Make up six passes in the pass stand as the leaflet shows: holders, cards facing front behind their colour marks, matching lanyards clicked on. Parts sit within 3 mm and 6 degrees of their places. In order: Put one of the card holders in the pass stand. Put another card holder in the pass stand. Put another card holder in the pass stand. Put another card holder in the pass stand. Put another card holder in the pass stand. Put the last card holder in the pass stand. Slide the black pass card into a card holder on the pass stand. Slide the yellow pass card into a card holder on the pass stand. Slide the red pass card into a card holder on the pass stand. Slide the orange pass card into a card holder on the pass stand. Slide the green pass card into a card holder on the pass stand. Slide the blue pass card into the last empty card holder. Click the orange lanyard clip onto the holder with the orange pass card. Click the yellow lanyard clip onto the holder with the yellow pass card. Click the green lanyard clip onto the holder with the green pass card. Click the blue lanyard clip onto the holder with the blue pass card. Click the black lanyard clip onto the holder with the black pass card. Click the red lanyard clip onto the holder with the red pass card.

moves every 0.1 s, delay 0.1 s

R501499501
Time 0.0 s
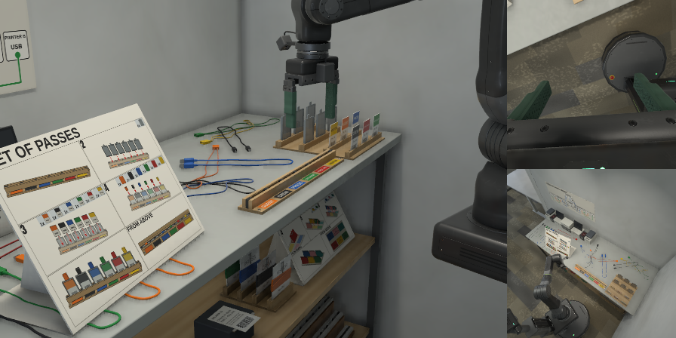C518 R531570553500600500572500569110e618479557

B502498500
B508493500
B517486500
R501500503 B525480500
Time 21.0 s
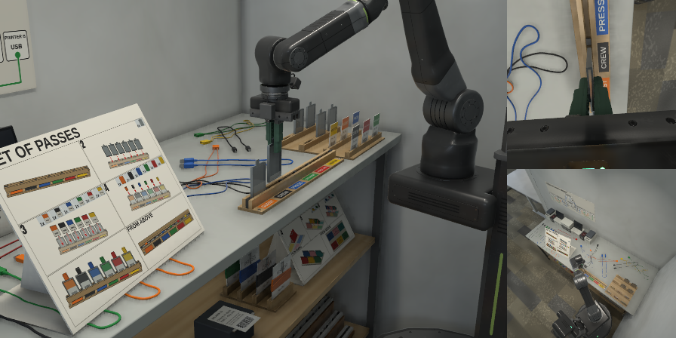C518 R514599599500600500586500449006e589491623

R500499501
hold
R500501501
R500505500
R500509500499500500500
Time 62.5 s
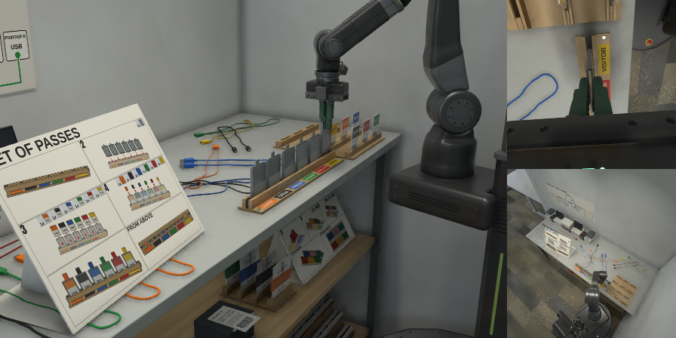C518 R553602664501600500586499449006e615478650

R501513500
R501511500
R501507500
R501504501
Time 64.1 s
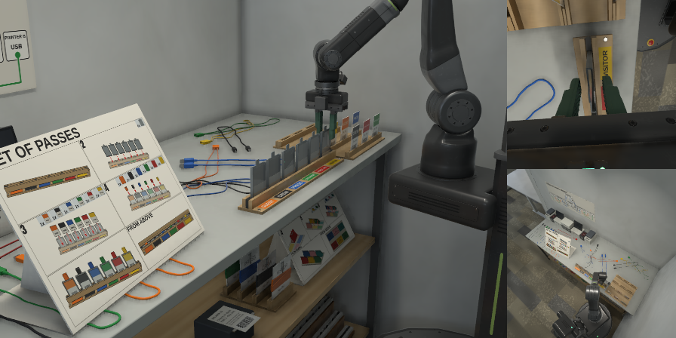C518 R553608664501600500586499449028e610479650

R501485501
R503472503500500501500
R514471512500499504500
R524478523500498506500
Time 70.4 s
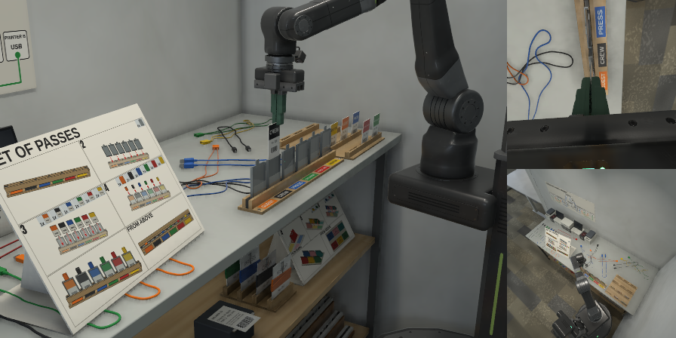C518 R516585603498600497586500449001e597485629

R500530501
R500531501
R501527501
R501520501
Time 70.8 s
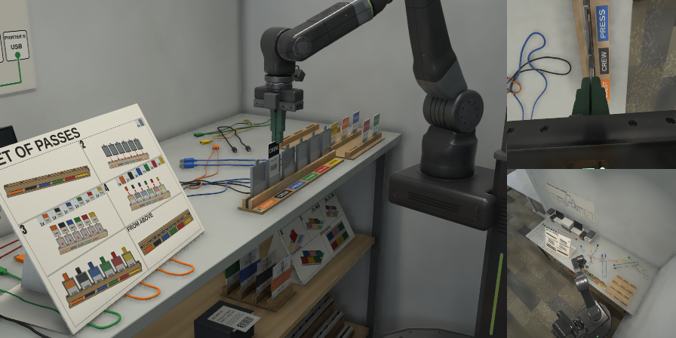C518 R516598603498600497586500449001e591489626

R501511501
hold
hold
R501499500499500500527
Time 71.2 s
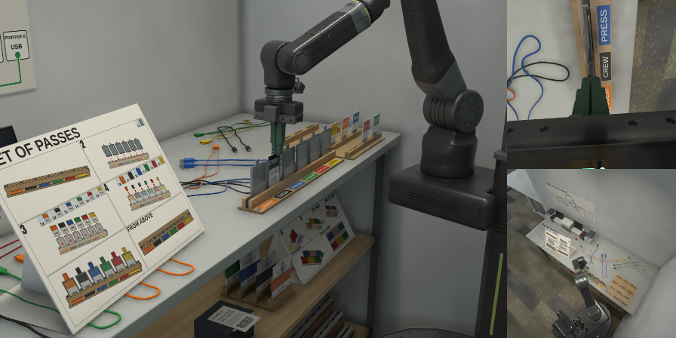C518 R516602603498600497586500449001e590489625

hold
R501499501500500500500
hold
hold
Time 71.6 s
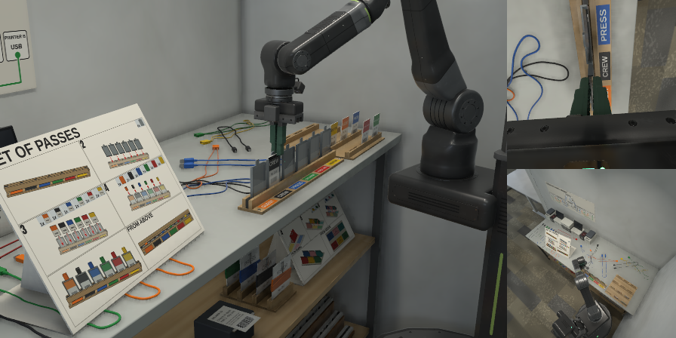C518 R516602603498600496586500449015e590489626

hold
hold
hold
R505488510500498501500
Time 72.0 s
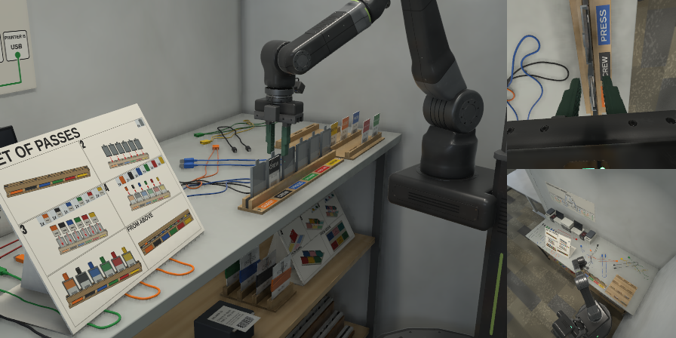C518 R516602603498600497586500449027e590489626

R511478522499497502500
R518479535499496503500
R522486543500495502500
R524491547501496501500
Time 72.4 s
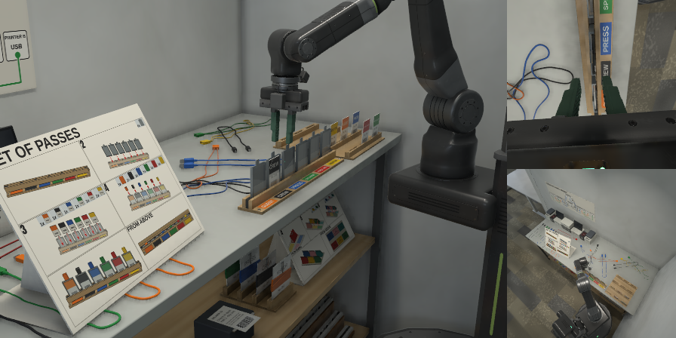C518 R522595614495600495588502453027e601483635

R525494548502497500500
R525497548502497500500
R525499548
R526500548501499499500
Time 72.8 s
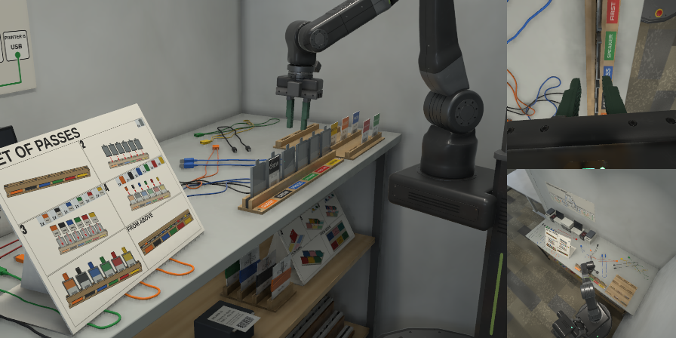C518 R532593635494600497591504458027e611479643

R526501548502499499500
R525502549
R525503549502501500500
R525504549502502499500
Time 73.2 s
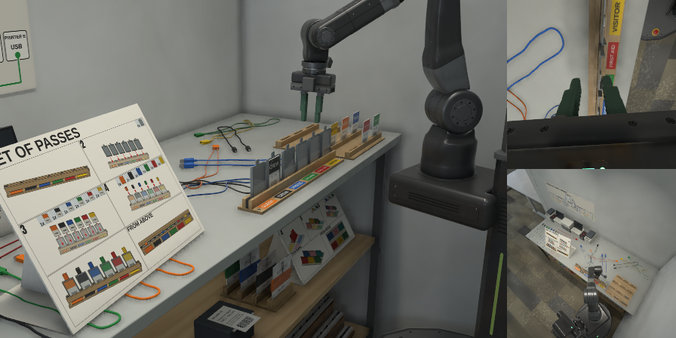C518 R543593656495600498591504459027e619477649

R526505548501503499500
R525507548501504499500
R525508548502504499500
R525509548502504498500
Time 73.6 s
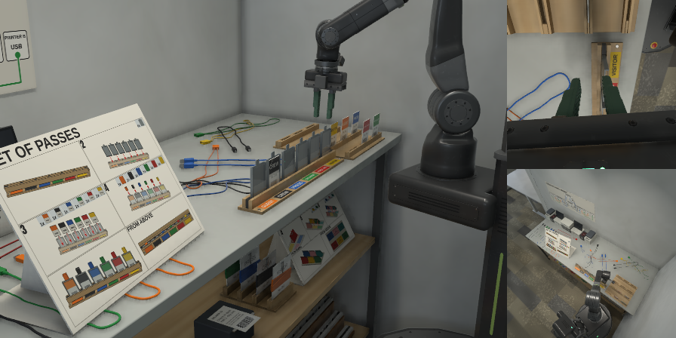C518 R553596677495600499589504454027e621477653

R524510546501505497500
R520512539500504497500
R516512530500503497500
R509507517
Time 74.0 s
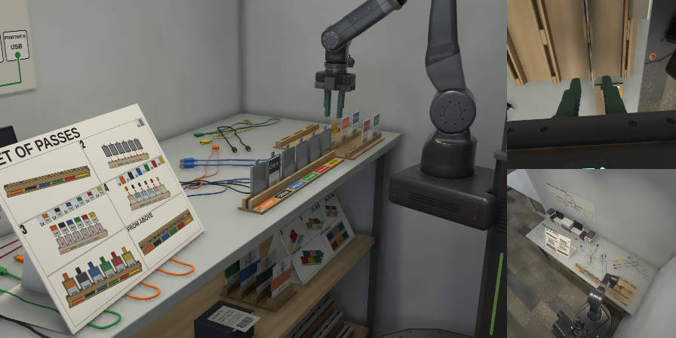C518 R562600694498600499586501450027e618477657

hold
hold
hold
R500509499
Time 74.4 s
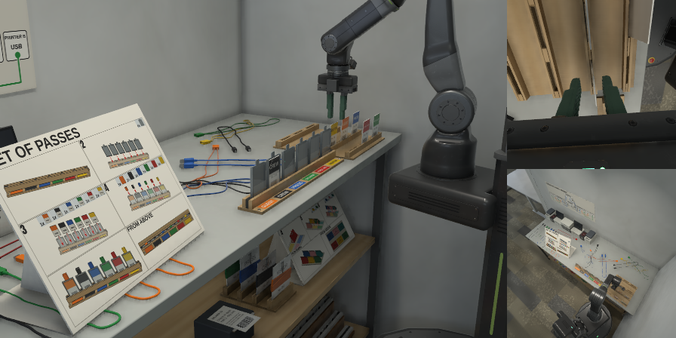C518 R564602698500600500586500449027e616478659

R499516499501499500500
R499511499
hold
hold
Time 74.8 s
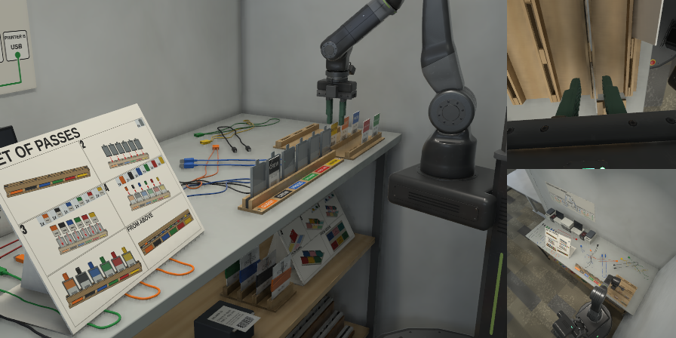C518 R564606698500600501586500449027e613479660

R501500500
R501500500500500500472
hold
hold
hold
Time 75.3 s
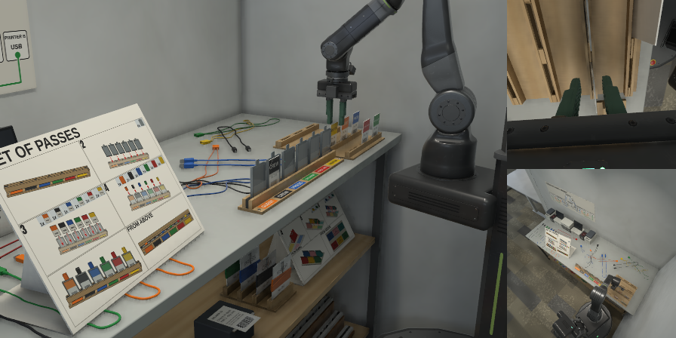C518 R564606698500600501586500449027e613479660

hold
hold
hold
hold
R499486498
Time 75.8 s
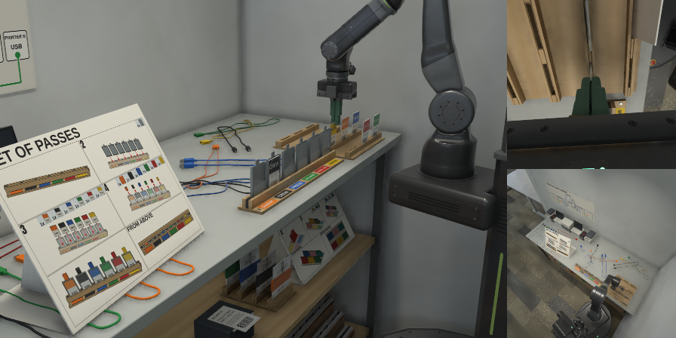C518 R564606698500600501586500449001e613479660

R495473495
R486468486500501501500
R477469477500501502500
R477469470
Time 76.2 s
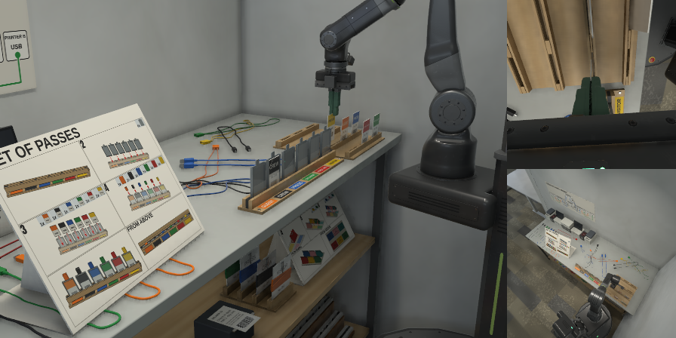C518 R561597695500600501586501449001e619477657

R482469466500501501500
R491470462
R499473461499499500500
R504480465
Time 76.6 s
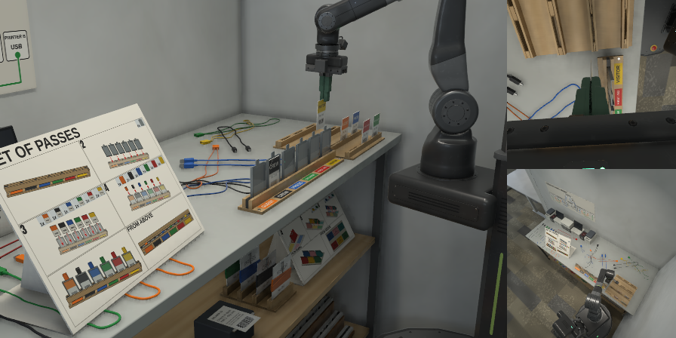C518 R553582678498600502585502448001e631476651

R507488472499499498500
R506495484
hold
hold
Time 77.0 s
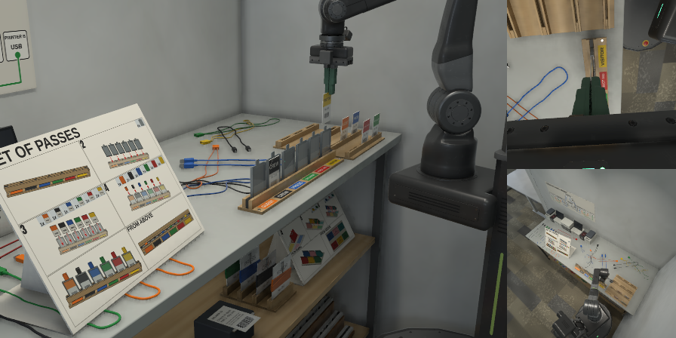C518 R555577668500600501586501449001e635476650

hold
R500503500499500500500
R500506500498500500500
R501509501
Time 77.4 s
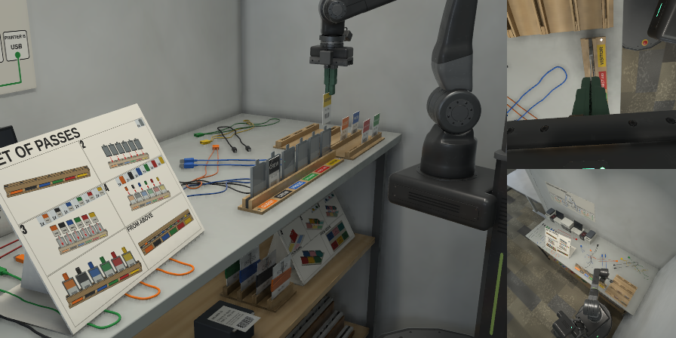C518 R555578668500600500586500449001e634476650

R501511501
R500512500
R500512500
R500517500
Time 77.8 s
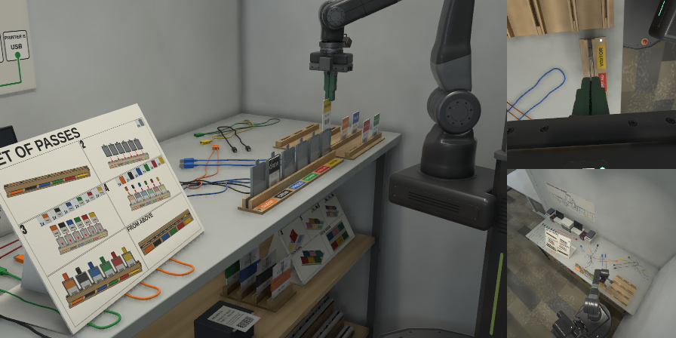C518 R555583668500600499586499449001e631476651

R500524501
R500530501
R500531500
R501527500
